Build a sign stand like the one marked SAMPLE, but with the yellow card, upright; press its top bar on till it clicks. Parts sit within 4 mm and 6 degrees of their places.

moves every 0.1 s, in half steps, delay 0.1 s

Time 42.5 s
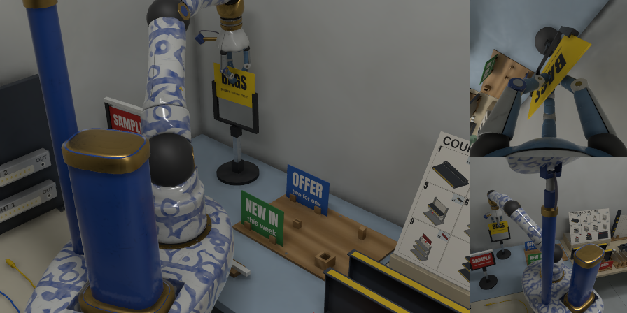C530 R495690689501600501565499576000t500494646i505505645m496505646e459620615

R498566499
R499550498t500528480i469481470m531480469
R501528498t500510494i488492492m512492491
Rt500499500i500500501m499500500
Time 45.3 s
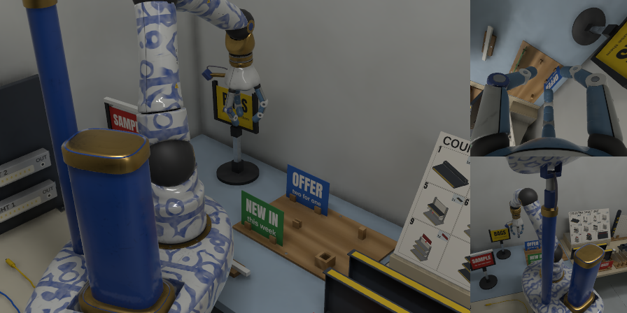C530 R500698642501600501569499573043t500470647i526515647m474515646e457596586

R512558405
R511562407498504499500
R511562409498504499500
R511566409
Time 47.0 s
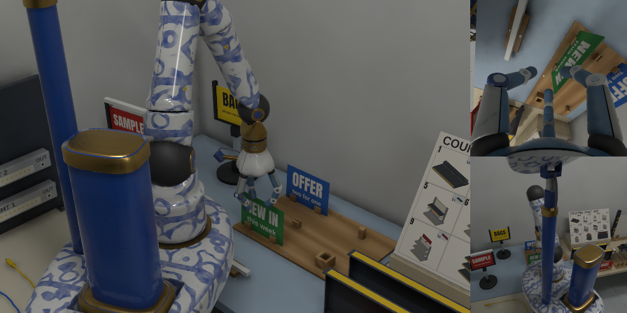C530 R505731597500600500573500568043t500470647i526515647m474515646e470596584

B469520500
B466522500
B467521500
B472518500
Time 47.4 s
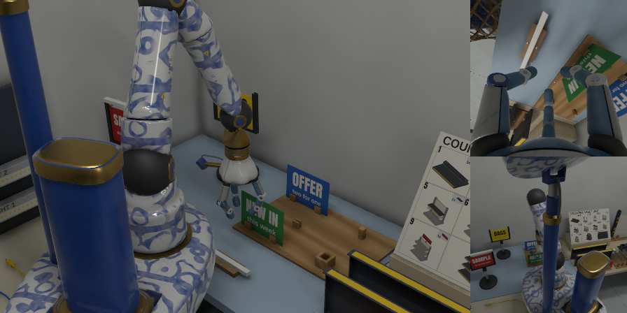C530 R493731588500600500573500568043t500470647i526515647m474515646e459596575

B480513500
B489506500
hold
hold
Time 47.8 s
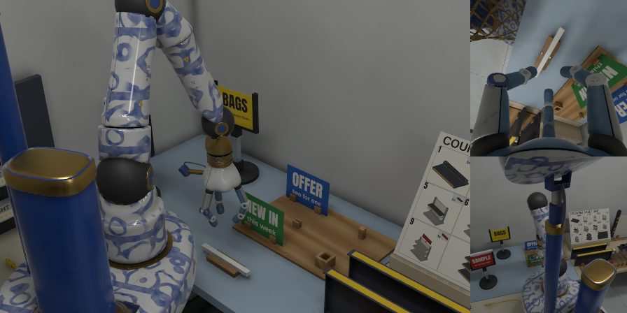C530 R485731582500600500573500568043t500470647i526515647m474515646e451596569

hold
hold
hold
hold
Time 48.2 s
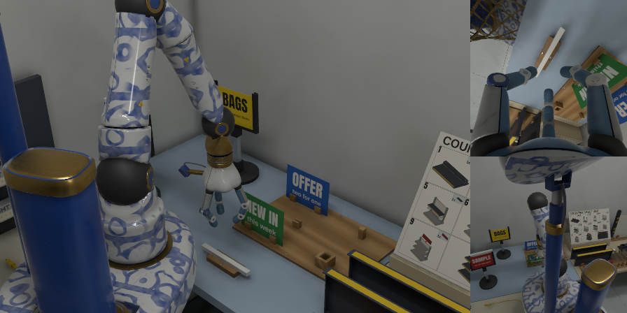C530 R485731582500600500573500568043t500470647i526515647m474515646e451596569

hold
R500518500
R500542500
R502564501
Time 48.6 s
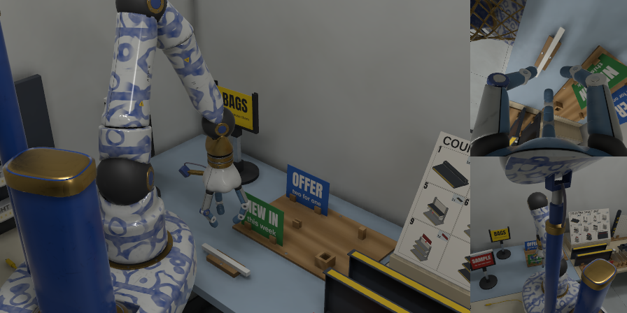C530 R485733582500600500573500568043t500470647i526515647m474515646e452597570

R500574500
R499568498
R498550499
R498528499
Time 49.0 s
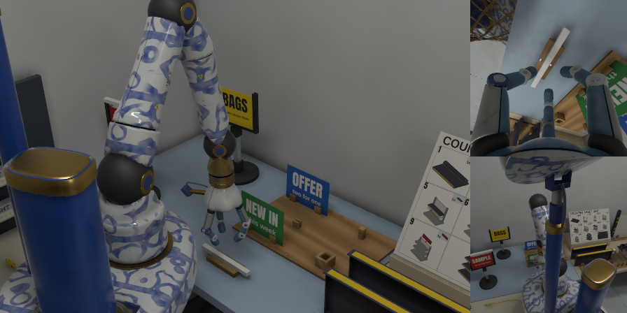C530 R485747582500600499573500568043t500470647i526515647m474515646e467605577

hold
hold
hold
hold
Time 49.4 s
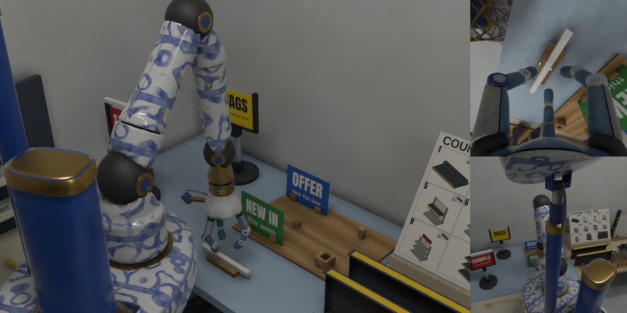C530 R485750582500600500573500568043t500470647i526515647m474515646e473608576

hold
hold
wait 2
R501508498
R501514496
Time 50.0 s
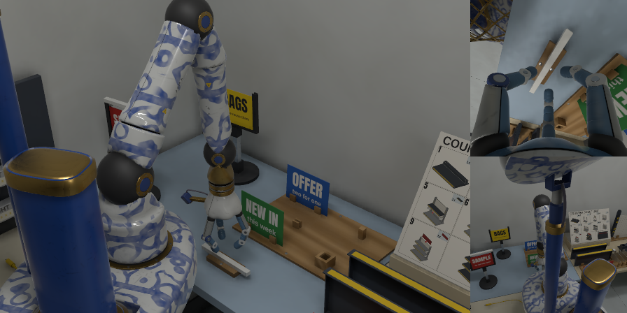C530 R485750582500600500573500568043t500470647i526515647m474515646e473607576

R501518496
R501520498
R502522501
R502526501
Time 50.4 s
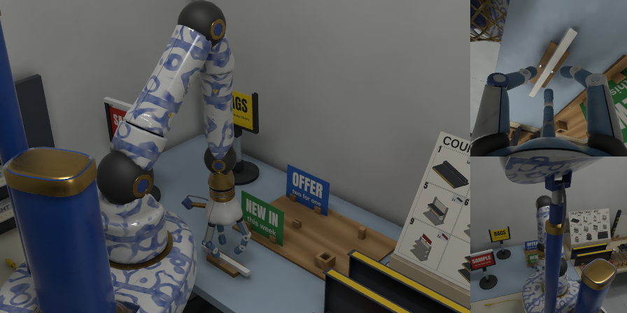C530 R485754581500600500573500568043t500470647i526515647m474515646e479611575

R500530500
R500530500
R500520500
hold
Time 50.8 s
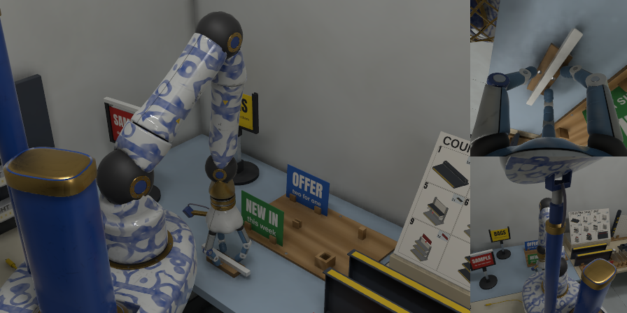C530 R486760581500600499573500568043t500470647i526515647m474515646e488617575

hold
Rt500503500i498499500m502499500
R500500500499500502500t500508500i493496500m507496500
Rt500512500i490494500m510494500
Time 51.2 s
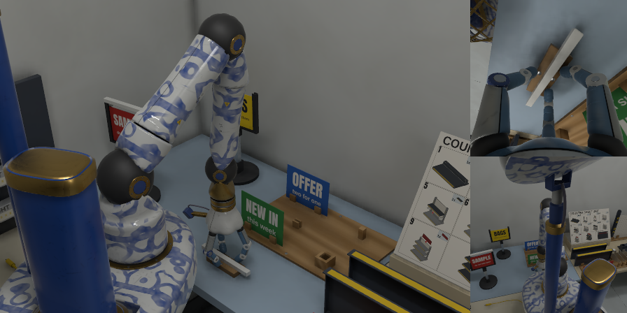C530 R486761581500600500573500568041t500472647i525514646m475514646e489617575

Rt500512500i490494500m510494500
Rt500503498i495498498m505497498
Rt500515492i481489489m519489489
Rt500528483i468481474m533481474
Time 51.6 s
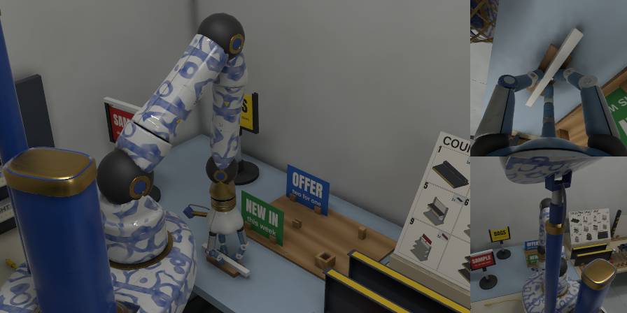C530 R486761581500600500573501568020t500482646i516510646m485509646e489617575

R500500500t500535475i464477465m537477464
Ri471478469m529478468
Ri470478469m529478469
Rt500533476
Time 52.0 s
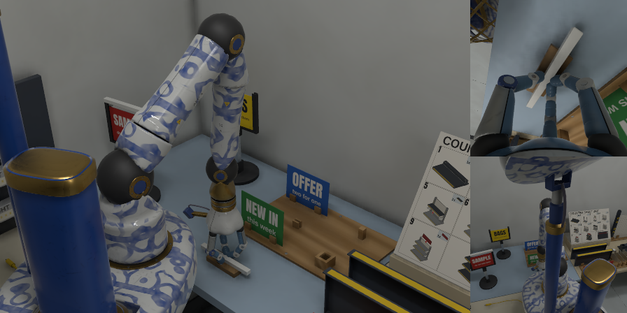C530 R486761581500600500573501568007t500485644i506508641m496508641e489617575

hold
Ri470478468m529478468
R500496500
R499482502
R500466508
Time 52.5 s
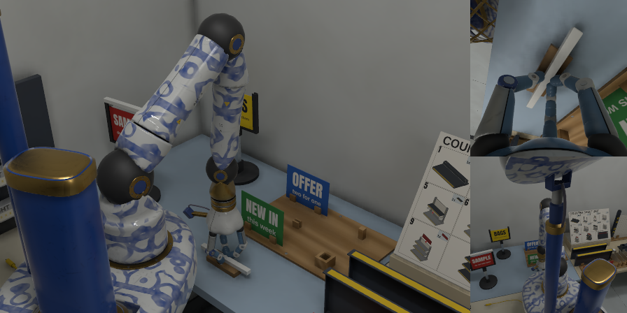C530 R486761581499600500573501568007t500485644i506508642m496508641e488617575

R499452531498498499500
R500444556
R497438579500498500500
R497432585500498500500
